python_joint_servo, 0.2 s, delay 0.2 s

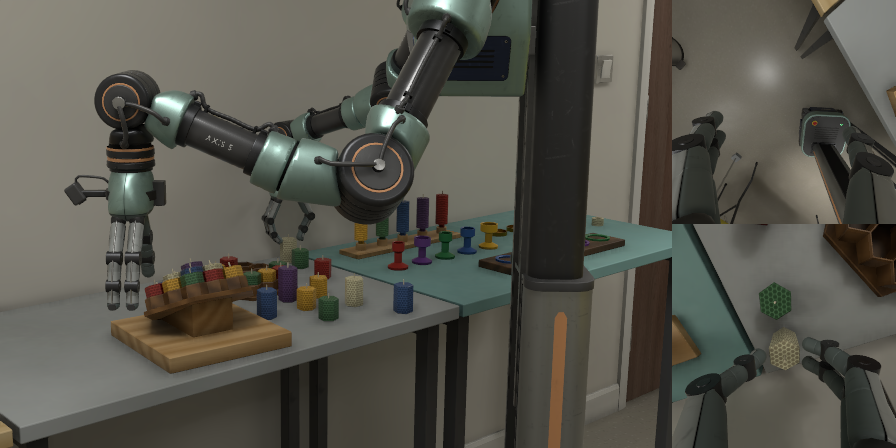R joints 10 47 47 49 -71 -57, 377 -643 64, 0 0 -100, 91 42 0, 39, tips 0 -28 145, 12 28 147, -12 28 146. L joints 20 31 93 32 -113 92, 497 410 249, 0 0 -100, 0 -100 0, 126, tips 0 75 145, 12 -74 147, -12 -74 147. Torso joints 882. Base. Camera 206 1664 608, 3 -98 -22, -100 -3 1
right.servo_j([0.179, 0.818, 0.827, 0.863, -1.242, -0.989])
right.gripper.move(0.039)
right.move_thumb(0.000, -0.028, 0.145)
right.move_index(0.012, 0.028, 0.147)
right.move_middle(-0.012, 0.028, 0.146)
left.servo_j([0.357, 0.544, 1.622, 0.556, -1.971, 1.600])
left.gripper.move(0.126)
left.move_thumb(0.000, 0.075, 0.145)
left.move_index(0.012, -0.074, 0.147)
left.move_middle(-0.012, -0.074, 0.147)
torso.move(0.882)
base.move(0.000, 0.000, 0.000)

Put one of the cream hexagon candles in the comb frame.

right.servo_j([0.198, 0.803, 0.793, 0.847, -1.227, -1.006])
right.gripper.move(0.026)
right.move_thumb(0.000, -0.020, 0.144)
right.move_index(0.012, 0.020, 0.146)
right.move_middle(-0.012, 0.021, 0.146)
